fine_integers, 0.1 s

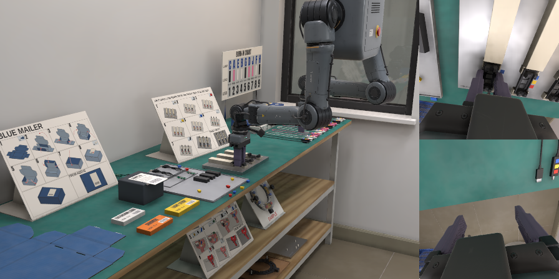R 250 -300 911, 0 0 -100, 0 -100 0, 94. L 373 132 835, 0 0 -100, -1 -100 0, 23. Base. Camera -551 2058 1476, 47 -85 -25, -87 -49 1
25033,-29999,91111,-31415,0,-1,9400,37307,13249,83483,31399,-153,-28,2309,0,0,0

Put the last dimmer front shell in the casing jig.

25002,-30020,91144,-31417,7,3,9400,37305,13250,83384,31395,-149,-25,3809,6,0,1
